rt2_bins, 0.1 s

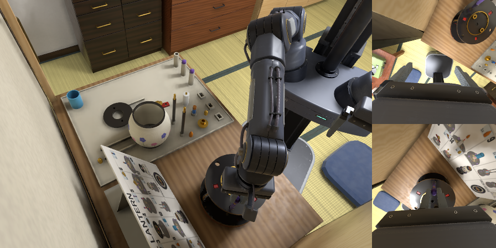R 654 -55 204, 0 1 -100, 44 -90 -1, 14. L 430 118 339, 0 0 -100, 0 -100 0, 110. Base. Camera 954 -69 861, -51 -28 -81, -55 83 7

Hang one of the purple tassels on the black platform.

0 128 128 128 128 128 128 225 128 128 128 128 128 128 0 128 128 128
